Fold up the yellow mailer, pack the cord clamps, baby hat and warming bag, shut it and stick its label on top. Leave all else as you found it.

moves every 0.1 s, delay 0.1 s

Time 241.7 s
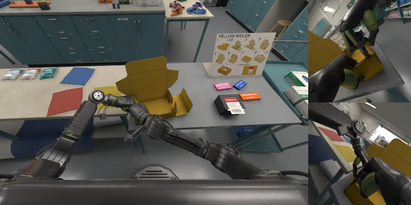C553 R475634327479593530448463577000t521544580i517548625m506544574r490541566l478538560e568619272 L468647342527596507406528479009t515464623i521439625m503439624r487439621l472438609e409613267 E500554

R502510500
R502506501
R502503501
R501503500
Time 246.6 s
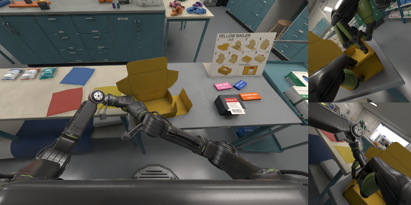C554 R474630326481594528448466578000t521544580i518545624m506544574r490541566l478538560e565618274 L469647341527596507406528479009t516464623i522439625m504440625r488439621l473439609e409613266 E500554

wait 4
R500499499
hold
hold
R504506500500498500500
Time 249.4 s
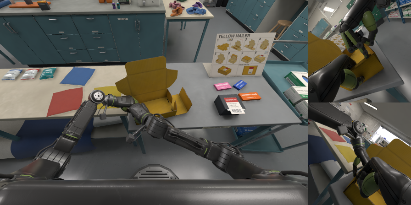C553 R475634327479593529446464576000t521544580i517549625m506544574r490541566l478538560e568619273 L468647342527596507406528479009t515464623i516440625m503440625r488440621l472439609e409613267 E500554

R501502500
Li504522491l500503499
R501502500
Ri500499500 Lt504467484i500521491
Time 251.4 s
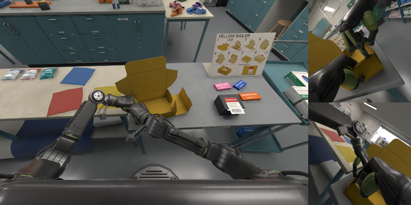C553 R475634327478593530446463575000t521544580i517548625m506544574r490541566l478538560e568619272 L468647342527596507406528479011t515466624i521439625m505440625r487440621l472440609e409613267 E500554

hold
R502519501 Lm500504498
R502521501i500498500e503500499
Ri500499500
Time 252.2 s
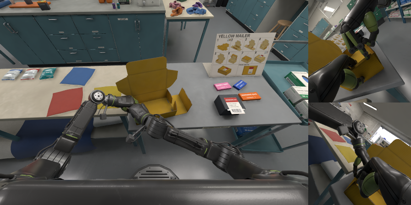C553 R475635327478593530446463575000t521544580i518549625m506544574r490541566l478538560e569618273 L468647342527596507406528479011t515465624i521439625m504439625r487439621l472439609e409613267 E500554

R504520501
R504521501
R504523501i500498499
R504524501
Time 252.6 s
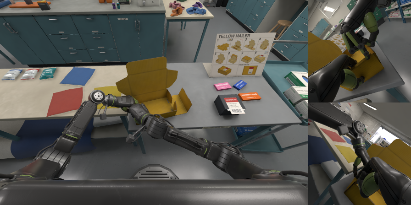C553 R474635327477593530446462575000t521544580i517548624m506544574r490541566l478538560e569619272 L468647342527596507406528479011t515465624i521439625m504439625r487439621l472439609e409613267 E500554

hold
hold
R504526501i500499500
R504528501
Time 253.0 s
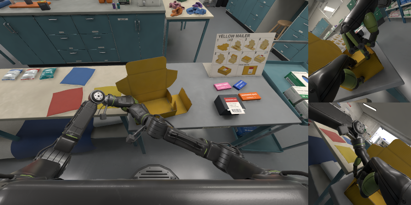C553 R474635327477592531446462575000t521544580i517547624m506544574r490541566l478538560e569619272 L468647342527596507406528478011t515465624i521439625m504439625r487439621l472440609e409613267 E500554

R505529501
hold
hold
hold
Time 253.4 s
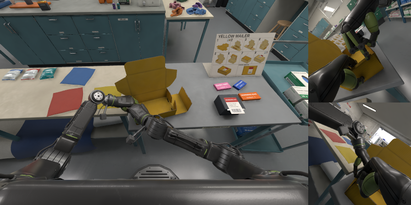C553 R474635327476592531446461575000t521544580i517549625m506544574r490541566l478538560e569619272 L468647342527596507406528478011t515465624i521439625m504439624r487440621l472440609e409613268 E500554

R505520502 Lt502484494i500510496m500507497r501503499
R504512502 Lt504470486i500518493m500511495r501505498l501502499
R501503502i501496499 Lt505465482i499521491m500513494r501506498l501503499
R500495500i501495498 Lm501513494
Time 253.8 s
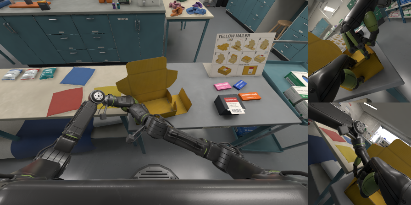C553 R475635326479593529446464576000t521544580i517549625m506544574r490541566l478538560e568619272 L468647341527596506406528479009t515464623i521439625m504440624r488440621l472440609e409613267 E500554

R500487499 Li499521491
R499481499i500498499
R499486499i500501501 Li500522491
hold
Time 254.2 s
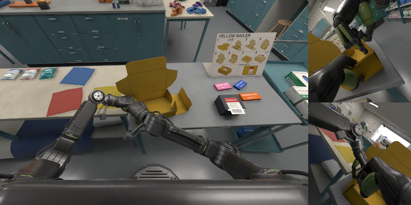C554 R474630326480594528446466577000t521544580i518545623m506544574r490541566l478538560e566618274 L468647341527596506406527479009t516464623i523439625m505440624r488440621l473440609e409613266 E500554

Ri500502501
R501499499i499502501
R502500499500499500500
R504506500500498500500
R506512502500497500500
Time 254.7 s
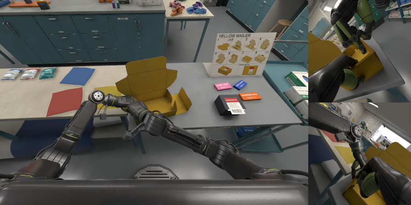C554 R475630326480594527445466576000t521544580i517547624m506544574r490541566l478538560e568617274 L469647341527596507406528479009t517464623i524439625m505440624r488440621l473440609e409613266 E500554

R505514502
R503511500
R501506499
R501504499500500500500
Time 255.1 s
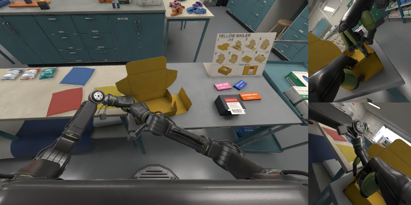C554 R476634327479594527443466575000t521544580i517547624m506544574r490541566l478538560e570618273 L468647341527596507406527479009t517464623i524439625m505440624r488440621l473440609e409613266 E500554

hold
hold
R501506499
R501508499i500502501e502500501
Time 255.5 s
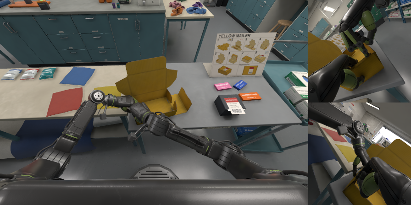C554 R476634327478594528443465574000t521544580i517547624m506544574r490541566l478538560e570618273 L468647342527596507406527479009t517464623i524439625m505440624r488440621l473440609e409613267 E500554

R501510499
R501512499 Lt502466483i496522490r500506497l501502499
hold
R502512500
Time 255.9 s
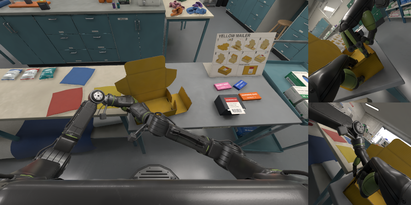C553 R475634327478593529443464574000t521544580i517548625m506544574r490541566l478538560e570617274 L468647342527596507406527478009t517464623i525440625m505440624r488441620l474440609e409613267 E500554

hold
hold
Ri499501500 Lt503466482r501505498l500501500
hold
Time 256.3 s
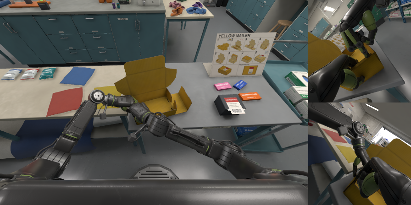C553 R475634327478593529443464574000t521544580i517548625m506544574r490541566l478538560e570617274 L468647342527596507406527478009t517464623i525440625m505440624r488441620l474440609e409613267 E500554

hold
R502514500
R502516500
R502513500
R502509500
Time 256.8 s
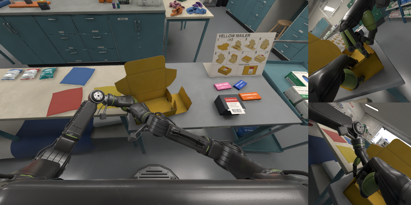C553 R475634327477593529443463574000t521544580i517548624m506544574r490541566l478538560e570617274 L468647342527596507406527478009t517464623i525440625m505440624r488441620l474440609e409613267 E500554

R502506500i500499500 Li495523489
R502503500
R501502500
R501502500i500501500 Lt503467483i499522490
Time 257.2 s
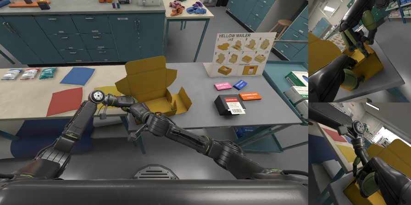C554 R476634327479594528443465574000t521544580i517548625m506544574r490541566l478538560e570617274 L468647341527596506406527479009t516464623i521439625m505440624r488441620l473440609e409613267 E500554

hold
hold
Ri499503501 Li493523489
hold
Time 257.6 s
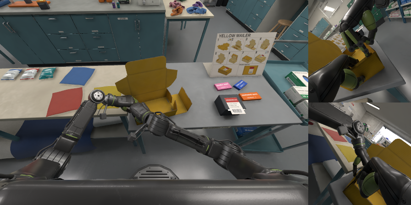C554 R476634326479594527443465575000t521544580i518547624m506544574r490541566l478538560e570617273 L468647342527596507406527478009t518464623i528440625m505441624r488441620l474440609e409613266 E500554

hold
hold
R501504500 Lt502470485i498520491m500511495
R501507500 Lt501477491i498516494m500509496r501504498
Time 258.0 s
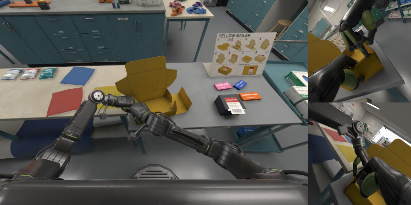C554 R476634327479594527443465574000t521544580i517548625m506544574r490541566l478538560e570617274 L468647341527596506406527479009t516464623i520440625m505440624r488441620l473440609e409613267 E500554

R501509500 Lt500483494i500512496m500508497r501503499l501500500
R501511500 Lt500486496i501510497m500507497
R502514500i500501500 Lt500489496i501509497m500506497r500502499
R502516500 Lt500490497i500509497m501505498r500501499
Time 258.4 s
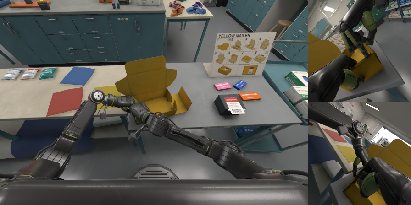C553 R475634327478593529443464574000t521544580i517548625m506544574r490541566l478538560e570618273 L468647342527596507406527479010t516465624i520439625m504440624r489440620l473440609e409613267 E500554

Lt500491497i500508497
Lt500492498r500501500
Li500507498m500504499r499500500l500499500
Lt500493498
R502516500 Li500506498l499499500
R502518500 Lm500504498r501501500
R502520500
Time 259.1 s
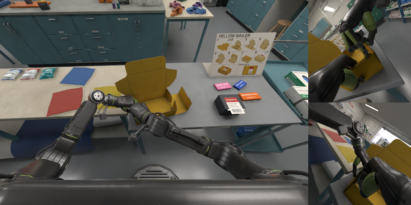C553 R475634327477593529443463574000t521544580i517547624m506544574r490541566l478538560e570618273 L468647342527596507406528478011t515465623i521439625m504440625r487439620l473439609e409613267 E500554

R502521500
hold
hold
R503523500i499503501
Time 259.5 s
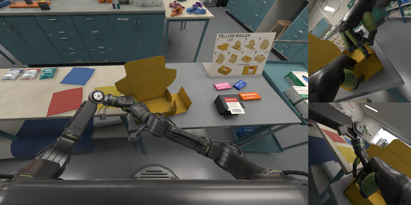C553 R475634328477593530443462573000t521544580i517547624m506544574r490541566l478538560e570618273 L468647342527596507406528478011t515465623i521439625m504440625r488440621l472438609e409613267 E500554

R503524500
R503525500
Ri499502501
hold
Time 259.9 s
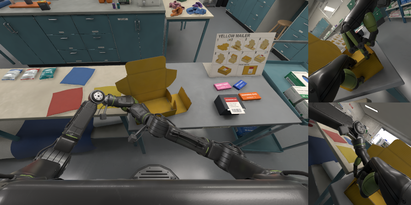C553 R475635327476593530443462573000t521544580i517550625m506544574r490541566l478538560e570618273 L468647342527596507406528478011t515465623i521439625m504439625r488439621l472438609e409613267 E500554

hold
R504524503
R504525503
R504527503i500499500
R504528503
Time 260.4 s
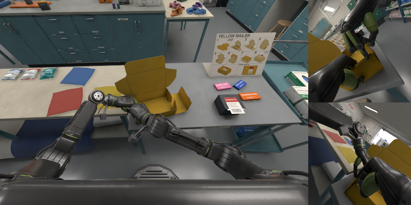C553 R475635327476592530443461573000t521544580i517550625m506544574r490541566l478538560e570618273 L468647342527596507406528478011t515465623i521439625m504440625r488439621l472438609e409613268 E500554

Ri500498499
Ri500499500
Ri500499499
hold
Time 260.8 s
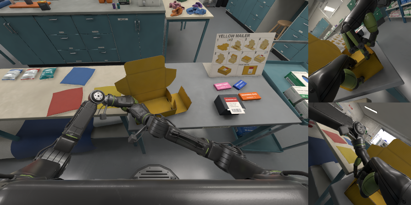C553 R474635327475592530444461573000t521544580i517549625m506544574r490541566l478538560e570618273 L468647342527596507406528478011t515465623i521439625m504440625r488440621l472438609e409613268 E500554

R505526502 Lt502490497i499508498m500505498
R504519502 Lt503477491i499515495m500509496r500503499l500501500
R503511501 Lt505465482i499522491m501513494r500504498l501502500
R502503500 Li500522490m501513494r500505498
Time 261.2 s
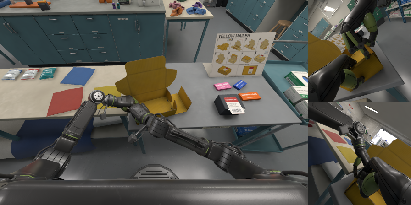C553 R475635327477593529443463573000t521544580i517548625m506544574r490541566l478538560e570618273 L468647342527596507406528478009t515464623i520439625m504440624r488440621l472439609e409613267 E500554

R500494500
R499486499e497495510 Ll500502500
R499481498i500501500 Li499521491
R500487498i500501500
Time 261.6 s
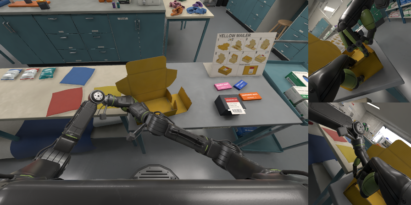C554 R475631326479594527443466575000t521544580i518546624m506544574r490541566l478538560e569617275 L469647341527596506406528479006t517462622i522441625m505441624r488441620l473440609e409613266 E500554

Ll500503499
R501498499i500501500 Lt501469484i492522490m500511496r500501500
Ri500501500
hold
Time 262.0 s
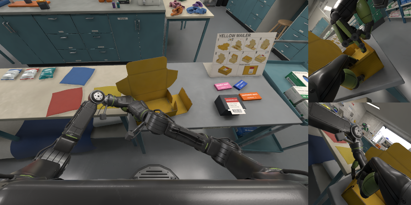C554 R475629326479594527443466575000t521544580i518545624m506544574r490541566l478538560e568616276 L468647341527596506406527478003t518461622i525442625m505443624r488442620l472441609e409613266 E500554

Ri499503501 Lr500503499l503502500
hold
R501500500i500502501
hold
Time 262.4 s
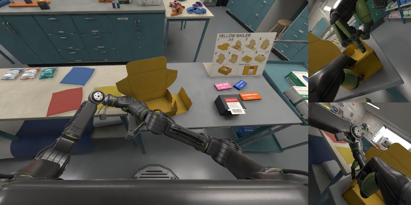C554 R475629326479594527443466575000t521544580i517546624m506544574r490541566l478538560e568616276 L468648341527596506406527479003t517461622i523442625m505443624r488442620l473441609e409613266 E500554

Ri500502501
hold
hold
R504506499500498500500 Lt500476489i497518492m500509495l501502499
R507512499500497500500 Lt499483494i497514494m500507497r500501500
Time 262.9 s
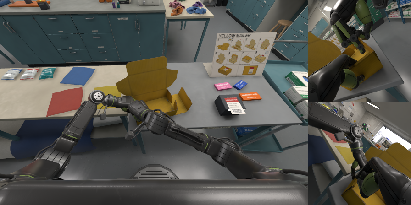C554 R475630326479594527442466574000t521544580i518547624m506544574r490541566l478538560e570616276 L469648341527596506406528479003t517461622i522442625m505443624r488442620l473441609e409613266 E500554

R505514499 Lt498488496i498511495m500506497l501501499
R502511499 Lt498490497i499509497m500505498
R500506499 Lt499491497i500507497m500504498l501500500
Lt499492498i500507498l501499500
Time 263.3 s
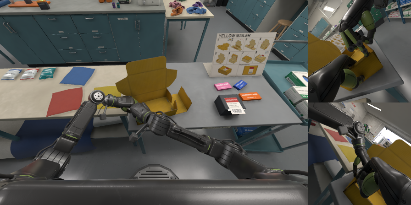C554 R476634326478594527441465573000t521544580i518547624m506544574r490541566l478538560e571617274 L468648341527596506406527479004t516462623i520442625m504443624r488442620l473441609e409613266 E500554

Ri499501500 Lt499493498i500507498
Lt499494498m500504498
Li500506498m500503499l499499500
R501504500i499502501 Lt499495499
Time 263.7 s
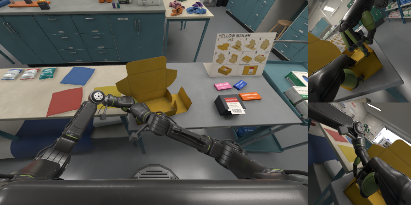C554 R476634326478594527441465573000t521544580i517547624m506544574r490541566l478538560e572617274 L468648341527596506406527478005t516462623i521441625m504442624r488442620l474440609e409613266 E500554

R501506500i499503501
R502509499
R502509500
R502512500
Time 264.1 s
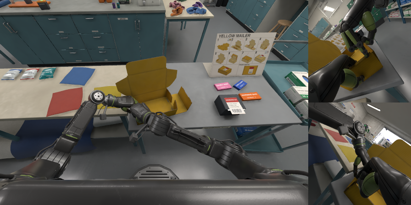C553 R476635326477593527441464573000t521544580i517549625m506544574r490541566l478538560e572617274 L468648341527596506406527478005t516462623i521441625m504442625r488442620l473439609e409613267 E500554

R502514501 Lt499495498
R502516501i500501500
hold
Ri499500500
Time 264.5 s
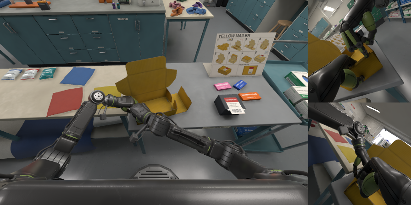C553 R476635327476593528441463572000t521544580i517549625m506544574r490541566l478538560e572617274 L468648342527596506406527478005t515462623i521441625m504442625r488442620l473439609e409613267 E500554

Ri499503501
Ri499502501
R502517501i499500500
R502518501i500499500
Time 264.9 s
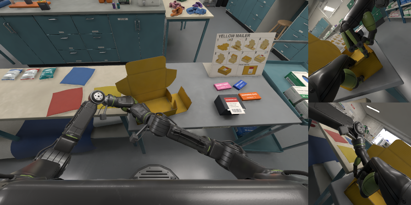C553 R476635327476593528441463572000t521544580i517548625m506544574r490541566l478538560e572617274 L468648342527596507406527478005t515462623i521441625m504442625r488442620l473439609e409613267 E500554

R502520501
R502522501
R503523501
hold
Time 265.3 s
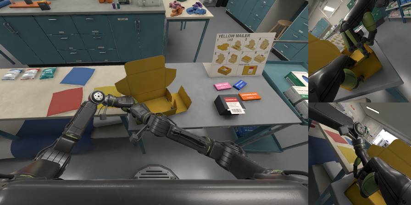C553 R475635327476593529441462572000t521544580i517548625m506544574r490541566l478538560e571618273 L468648342527596507406527478005t515463623i521442625m504443625r488443620l473439609e409613267 E500554

hold
R504516502 Lt500491497i499507497
R504508502 Lt502478491i499513494m501507496r500503499
R503500502497500497500 Lt504467483i499520491m501511495r501505498l500501500
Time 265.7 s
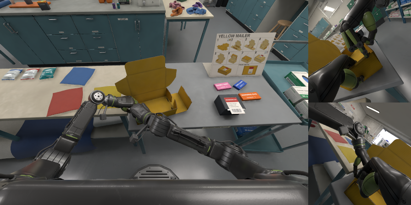C553 R476635327477593528441464572000t521544580i517549625m506544574r490541566l478538560e572617274 L468648341527596506406528478004t515462623i520442625m504443624r488443620l473439609e409613267 E500554

R503494501i500498499 Lt504467483i500521491
R505492502 Lm500511495
R507493501 Lt504469484m500512494l500501500
R505498500 Lm501512494r500505498
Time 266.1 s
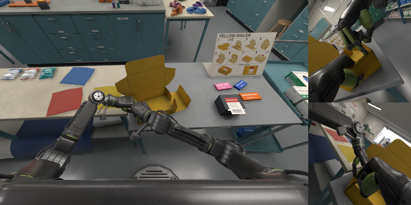C554 R478633327479594526440466573000t521544580i517547624m506544574r490541566l478538560e573616274 L468648341527596506406528479003t515460622i516441625m503443625r488443620l473441609e409613266 E500554

R502503499i500501501 Ll500501500
R501506499
R501506499i500499500
Ri499500500 Lt503470484i503522490r501505498l500501500
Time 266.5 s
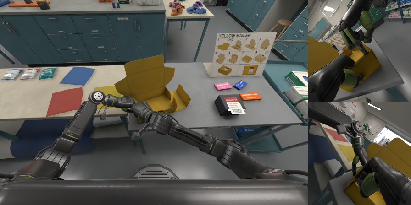C554 R478634327478594527440466573000t521544580i517548625m506544574r490541566l478538560e573616274 L468648341527596506406527479003t515459622i516441625m504443625r488444620l473441609e409613266 E500554

Ri499500500
Ri500501500
Lt498469483i493522489m500510495l500501500
R502502500 Lt495471485i491520491m500509496
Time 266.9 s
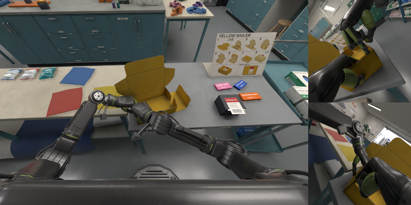C554 R478634327478594526440466573000t521544580i518546624m506544574r490541566l478538560e573616273 L468648341527596506406527478003t519460623i525441625m504444624r489445620l473443609e409613266 E500554

R504490499e504495507 Lt495476489i495518493m500508496r500503498
R509477498i500501501 Lt497481491i500517493
R523471493 Lt497484493i500516494m501508496r500503498
R537474488499500499500i500502501 L500500499t496485494i499515494m501507496
